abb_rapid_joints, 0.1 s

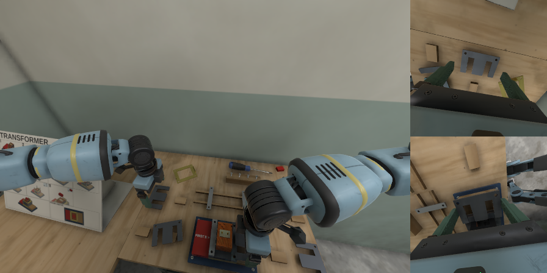R joints 114 34 -112 131 77 -74 17, 329 -125 67, 0 -1 -100, -99 16 0, 95. L joints 108 39 -102 100 84 -76 -37, 493 189 60, 0 0 -100, 99 -17 0, 106. Torso joints 440. Head 0 38. Camera 182 0 564, 79 0 -62, 0 -100 0
T_ROB_R: MoveAbsJ [114.2,34.2,-112.1,131.0,76.8,-73.8,17.5], vmax, fine, tool0;
T_ROB_R: g_MoveTo 95.4;
T_ROB_L: MoveAbsJ [108.5,39.0,-102.4,100.3,83.8,-75.8,-37.1], vmax, fine, tool0;
T_ROB_L: g_MoveTo 106.0;
Set_torso [439.7];
Set_head [0.0,38.1];

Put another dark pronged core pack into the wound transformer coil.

T_ROB_R: MoveAbsJ [114.2,34.3,-112.1,130.9,76.8,-73.7,17.3], vmax, fine, tool0;
T_ROB_R: g_MoveTo 85.0;
T_ROB_L: MoveAbsJ [108.4,39.1,-102.4,99.9,83.7,-75.8,-37.4], vmax, fine, tool0;
